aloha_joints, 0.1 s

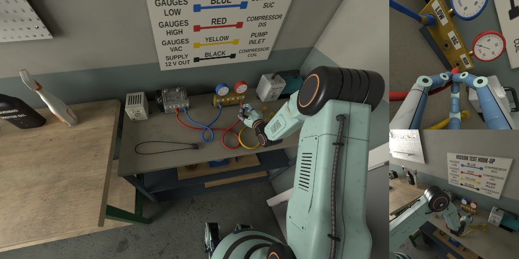R joints 11 47 113 -28 -64 67, 636 -28 58, 93 23 -28, 35 -81 48, 4, tips 0 -11 147, 5 2 143, -11 9 147. Torso joints 278. Base. Camera 45 214 667, 58 3 -82, 6 -100 0
[0.194, 0.821, 1.981, -0.481, -1.113, 1.170, 0.03, 0.000, -0.011, 0.147, 0.005, 0.002, 0.143, -0.011, 0.009, 0.147, 0.278, 0.000, 0.000, 0.000]

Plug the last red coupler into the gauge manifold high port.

[0.187, 0.815, 1.966, -0.479, -1.074, 1.174, 0.00, 0.000, 0.000, 0.140, -0.002, -0.002, 0.139, 0.003, -0.002, 0.138, 0.278, 0.000, 0.000, 0.000]
